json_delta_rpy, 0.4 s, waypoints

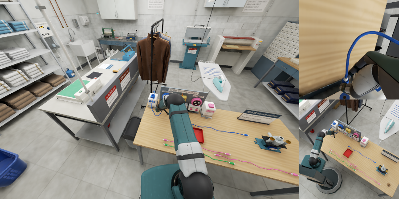R 752 -21 882, 65 -55 -52, 13 76 -64, 4, tips 16 32 124, 16 58 125, 7 45 63. Base. Camera 23 167 1726, 72 -5 -69, -7 -100 0

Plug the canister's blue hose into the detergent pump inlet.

{"arm": {"position": {"x": 6.4, "y": -1.8, "z": 0.4}, "rotation": {"roll": -0.5, "pitch": -0.1, "yaw": 0.5}, "grip": 0.00, "thumb": {"thumb_x": 2.0, "thumb_y": 22.0, "thumb_z": -8.0}, "index": {"index_x": 4.0, "index_y": -20.0, "index_z": -9.0}, "middle": {"middle_x": -0.1, "middle_y": -0.7, "middle_z": -0.2}}}
